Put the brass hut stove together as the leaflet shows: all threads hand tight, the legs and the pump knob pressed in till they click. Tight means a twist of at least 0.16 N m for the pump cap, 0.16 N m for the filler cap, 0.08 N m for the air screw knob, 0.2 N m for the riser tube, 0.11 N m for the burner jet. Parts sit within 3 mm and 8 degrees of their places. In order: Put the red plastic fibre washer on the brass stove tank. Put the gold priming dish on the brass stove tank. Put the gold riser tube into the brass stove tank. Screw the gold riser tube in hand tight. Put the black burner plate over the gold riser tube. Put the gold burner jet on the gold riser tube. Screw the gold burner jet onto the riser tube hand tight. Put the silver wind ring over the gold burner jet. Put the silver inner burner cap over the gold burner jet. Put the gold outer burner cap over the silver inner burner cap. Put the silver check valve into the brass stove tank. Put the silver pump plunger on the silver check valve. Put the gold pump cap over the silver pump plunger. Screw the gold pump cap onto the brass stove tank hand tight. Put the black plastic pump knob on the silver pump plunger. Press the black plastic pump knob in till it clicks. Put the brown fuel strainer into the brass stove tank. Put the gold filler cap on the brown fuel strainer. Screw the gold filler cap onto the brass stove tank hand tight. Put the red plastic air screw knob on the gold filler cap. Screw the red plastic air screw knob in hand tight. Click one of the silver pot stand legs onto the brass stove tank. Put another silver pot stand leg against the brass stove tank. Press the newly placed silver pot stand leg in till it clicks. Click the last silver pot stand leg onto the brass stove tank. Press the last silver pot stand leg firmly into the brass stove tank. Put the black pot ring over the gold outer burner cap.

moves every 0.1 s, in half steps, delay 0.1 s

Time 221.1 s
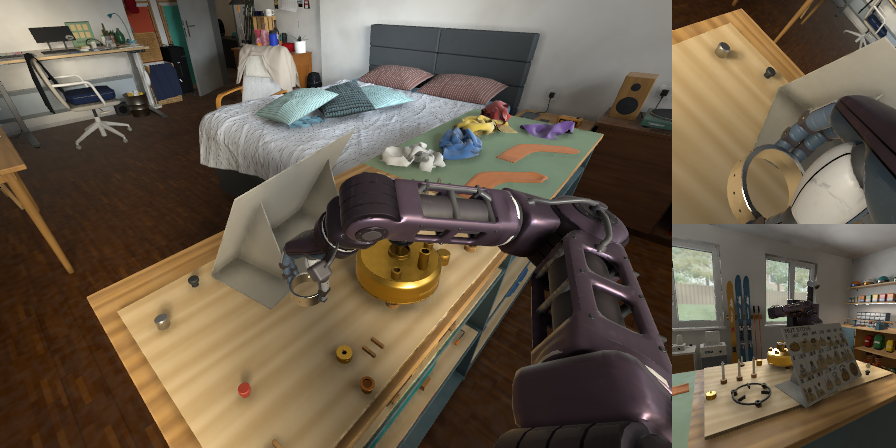C535 R491592341499600500422499562049t513506605i520568605m505568605r491535548l482534543e572563331

R616478547499472498500e585520431
R610484568499472498500e569490440
R597488585499474498500e546472460
R584494599501476497500e524456482
R570504607501478497500e499448507
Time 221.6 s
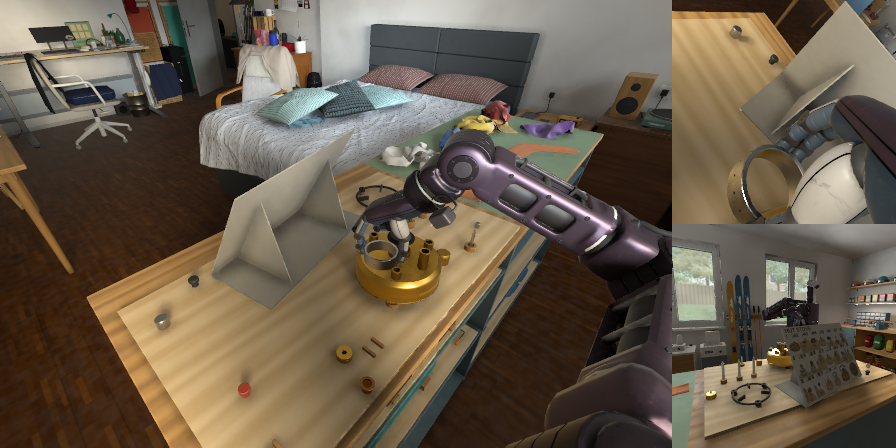C535 R518587355499600499410500543049t513506605i520568605m505568605r491535548l482534543e592567315

R560510613502480499500
R548520613502482499500
R536532608502486499500
R522542582503490498500
R508546542
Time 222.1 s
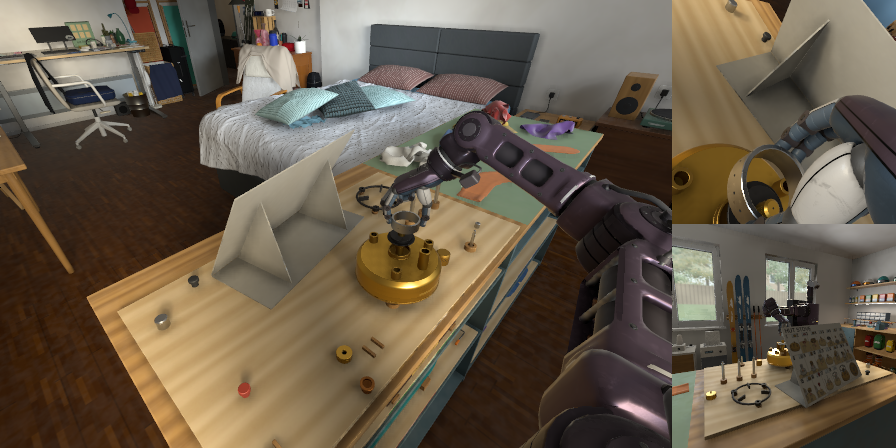C535 R534593387499600499403499526049t513506605i520568605m505568605r491535548l482534543e585560322

R501536511
R499518498501500497500
hold
hold
hold
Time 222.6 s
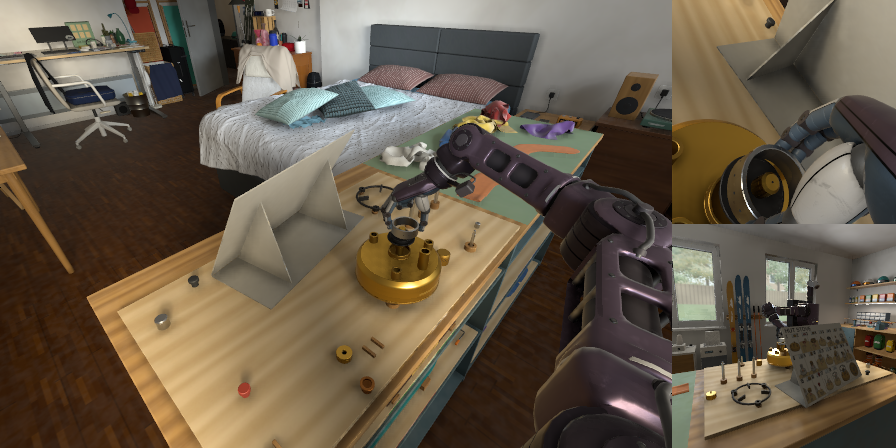C535 R535599390500600500403500525049t513506605i520568605m505568605r491535548l482534543e581560325

hold
hold
R495500499
hold
hold
R498498497
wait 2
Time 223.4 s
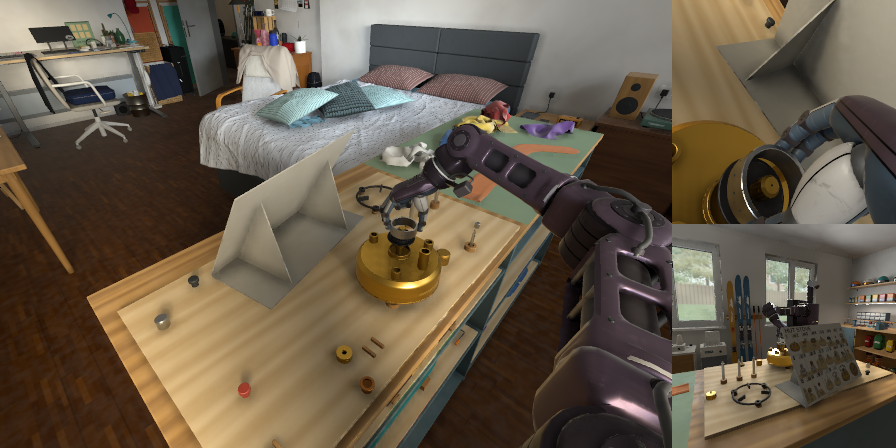C535 R535599390500600500403500525049t513506605i520568605m505568605r491535548l482534543e581560325

R496502500
R494508501
R496516500
R499520498
hold
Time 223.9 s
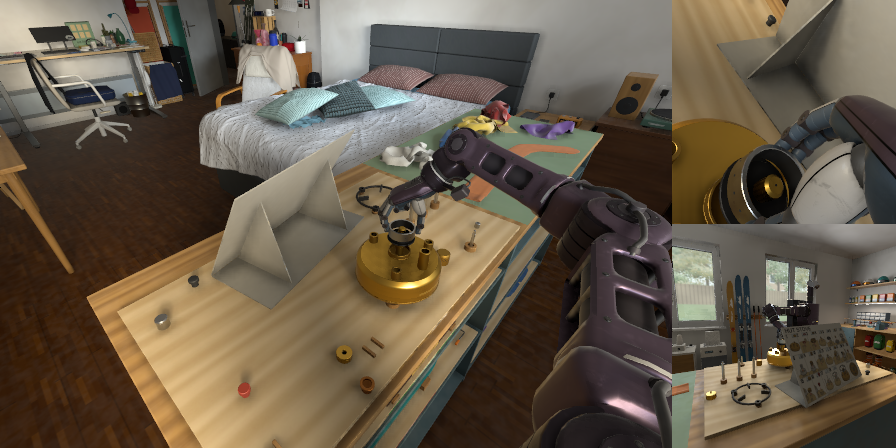C535 R534602391500600500403500525049t513506605i520568605m505568605r491535548l482534543e580560326

R498504497
hold
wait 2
Rt500510500i500494500m500495499r500501499l500501500
Rt500502500i500499500m500499500r500501500l500501500
Rt500499500i500502500m500502500r500499500l500499500
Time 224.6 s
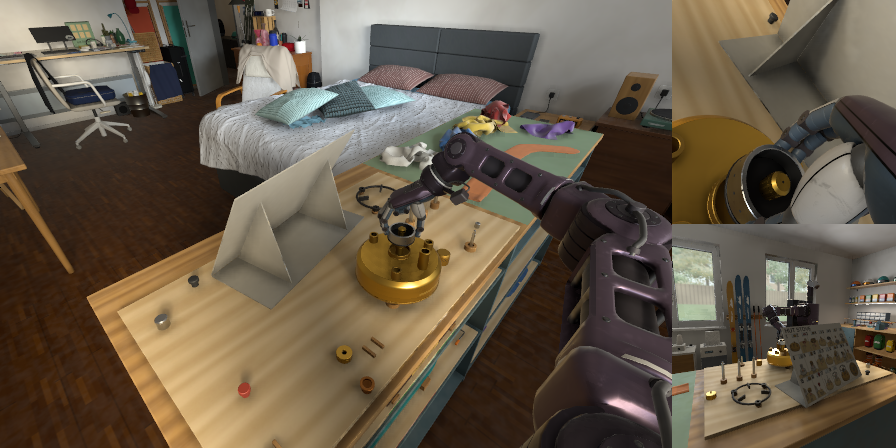C535 R534603390500600500403500525050t513506605i520568606m505568605r491535547l482534543e581561325

Rt500497500i500504500m500504500r500499500l500499500
Rt500495500i500508500m500508500r500499501l500499501
Rt500495500m500508500r500500503l500500503
Rt500499500m500505500r500499503
Rr500500505l501499504
R499490498r500500504
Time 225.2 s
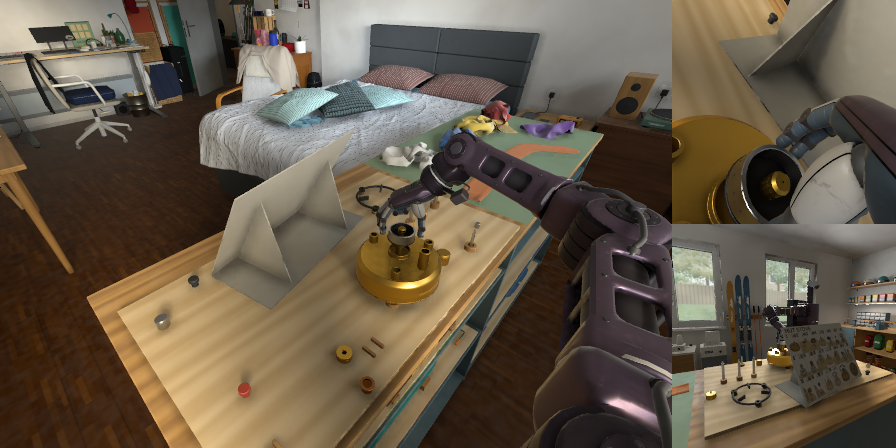C535 R534603390500600500403500525065t513500605i520577606m505577606r492534550l481533545e581561325

R499470498r500500503l501500503
R489454488r500500502l500500501
R457456458500506500500l500500501
R440468440500510500500r500500501l500500501
R459482457r500500501
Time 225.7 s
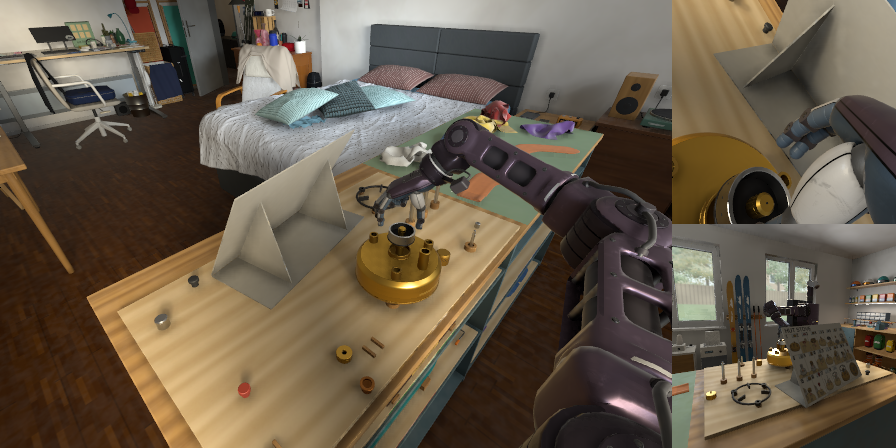C535 R531595387500600500404500526064t513501605i520577606m505577606r492534555l482533549e582560324

hold
hold
hold
hold
R452498465500506500500t500501500i500499500m501498500
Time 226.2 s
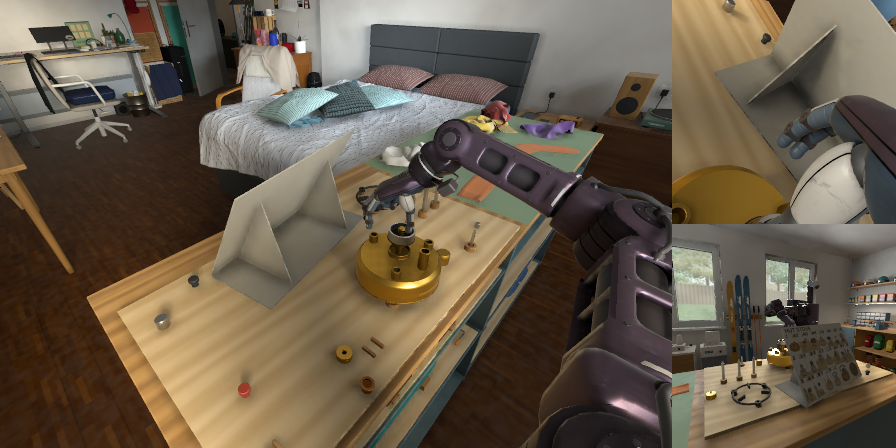C535 R526593382500600500404500529064t513501605i520577606m505577606r492534555l482533550e584560323

R407500433500512500500t500511500i500489500m501488500
R385502423500516500500
R381504429500516500500t500510500i500491500m500495500
R379510440500514500500t500502500m500497500
R375512447499516503500t500498500i500499500
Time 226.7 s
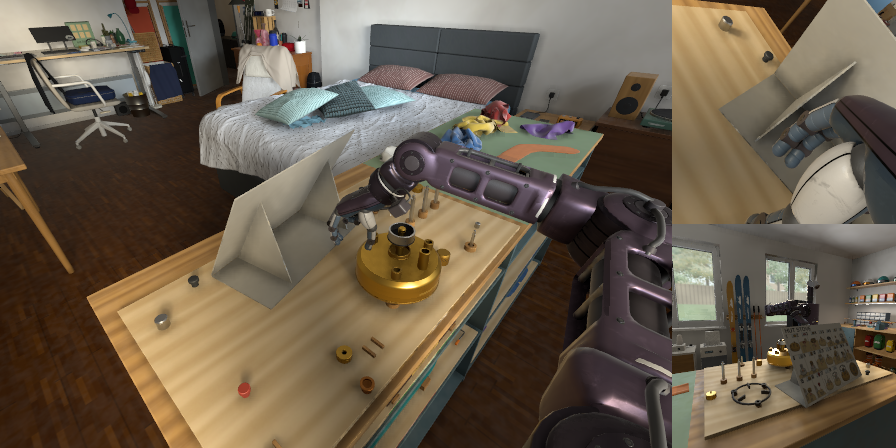C535 R504594368501600500408501539043t513511605i520567606m506567606r492534555l482533550e581558325

R373514455499516503500t500503499i500497499m500495499
R372516460500516500500t500502500i500499500m500499500
R371518468500516500500t500505499i500497499m500498499
R370520473501516502500t500501500i500501500m500501500
R372522481501514502500e377502522
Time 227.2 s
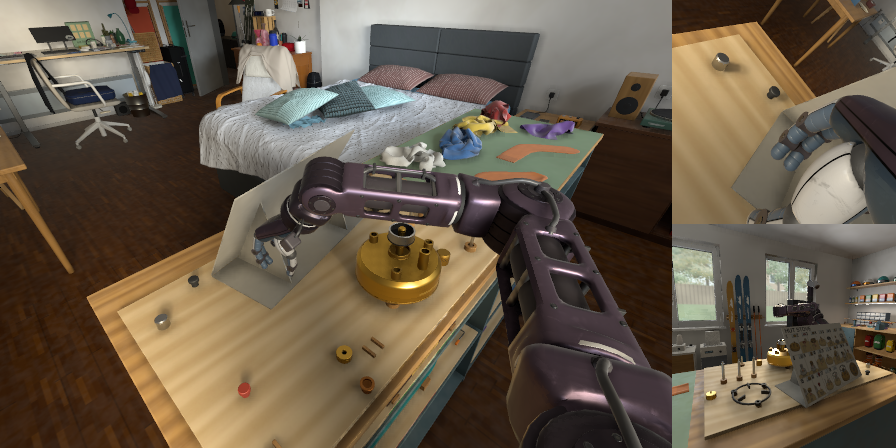C535 R474598358501600500413501550038t513513605i520564605m506564605r492534555l482533550e557560337

R371526488501514502500t500499500e372498511
R372528494501516502500t500499500
R371534500500516500500
R374540510501514502500
R377546515503512501500
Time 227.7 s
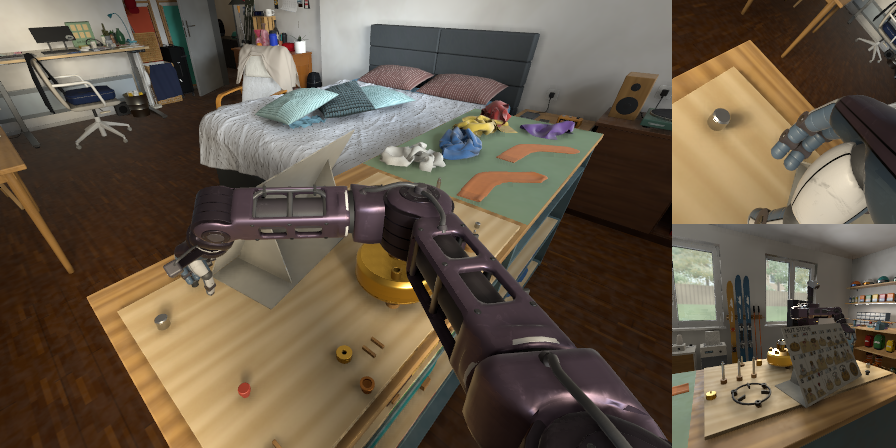C535 R436606355501600499422501562038t513514604i520565605m506565605r492534555l482533550e522562339

R393556518503512501500
R411566518503510501500
R449562515
R482552508501504502500
R500530504
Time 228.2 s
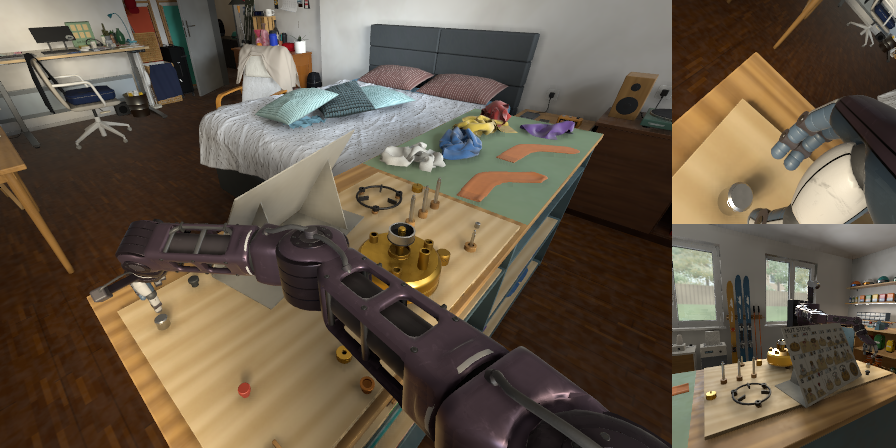C535 R411620359501600499427501569038t513514604i520565605m506565605r492534555l482533550e492570326

hold
R502500499503500501500
hold
hold
hold
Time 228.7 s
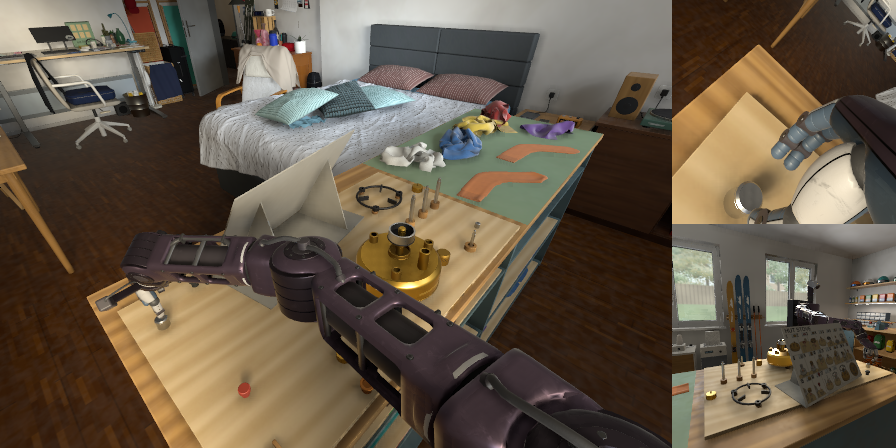C535 R410625360500600500428500570038t513514604i520565605m506565605r492534555l482533550e491572325

hold
R503498498
hold
R503498498
hold
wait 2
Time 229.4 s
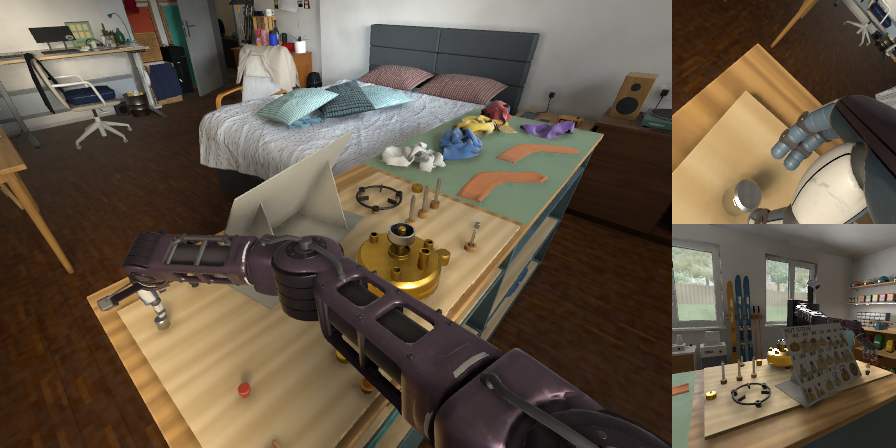C535 R410625360500600500428500570038t513514604i520565605m506565605r492534555l482533550e492572325

R501514495
R502530492
R501538495e496512493
R501536497
R501520497
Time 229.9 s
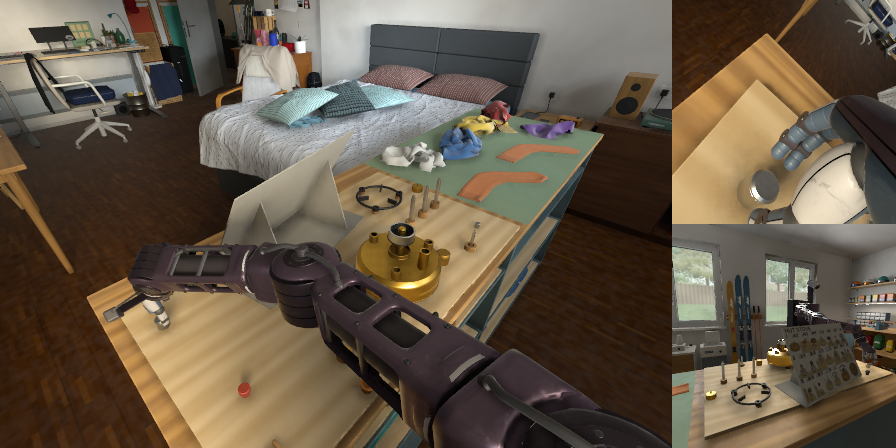C535 R410632360500600500428500570038t513514604i520565605m506565605r492534555l482533550e491575324

R501506497
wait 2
Rt500505500i500495500m500495500
hold
Rt500505500i500495500m500495500
Rt500504500i500495500m500495500
